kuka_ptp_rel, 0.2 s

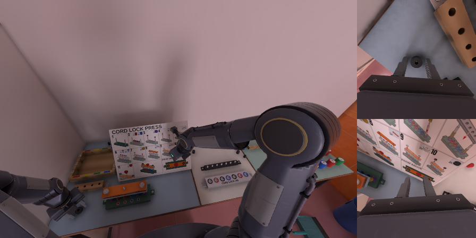R joints -34 24 -17 118 -18 25 1, 444 -76 160, 33 19 -93, 50 -87 0, 32. L joints 21 28 -22 116 -13 25 18, 328 417 16, 0 0 -100, 71 -71 0, 44. Torso joints 493. Base. Camera 56 -14 735, 76 -14 -64, -18 -98 0

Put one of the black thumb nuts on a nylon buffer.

L: PTP_REL {A1 0.18, A2 0.00, A3 0.09, A4 -0.14, A5 0.05, A6 0.15, A7 -0.17}
L: GRIP(3.8)
